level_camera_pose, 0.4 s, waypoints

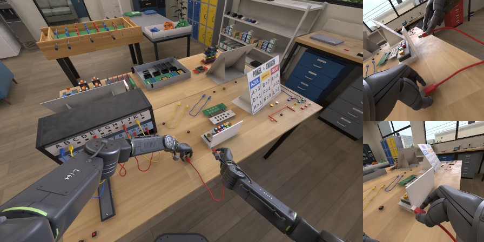R 173 646 368, -49 67 56, 76 0 65, 4, tips 13 28 104, 13 51 105, 6 37 52, -9 36 47, -18 35 43. L 31 729 376, 14 97 -21, -82 -1 -58, 17, tips 12 -18 104, 13 -60 105, 6 -36 62, -8 -33 55, -18 -33 50. Base. Head 0 48. Camera 743, 0 75 67, 100 0 0
R543661342451567556576500565004t500500500i500500500m500500500r500500500l500500500 L508682344514597479418499442017t500500500i500500500m500500500r500500500l500500500 B500500500 E500500

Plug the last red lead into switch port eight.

R543661342451567556576500565000t501511496i502489496 L508683344514597479418499442011t501496500i500504500
